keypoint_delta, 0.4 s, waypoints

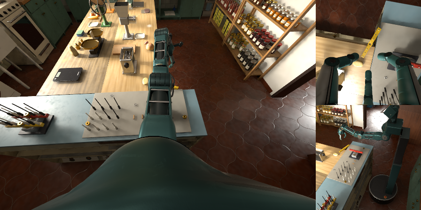R 56 517 657, 7 99 9, -29 11 -95, 54, tips 0 -35 153, 30 17 152, -30 17 152. Base. Camera 763, 0 85 53, 100 0 0

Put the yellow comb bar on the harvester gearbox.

R500598500501499505499500496t500500500i501501500m499501500 B500500500
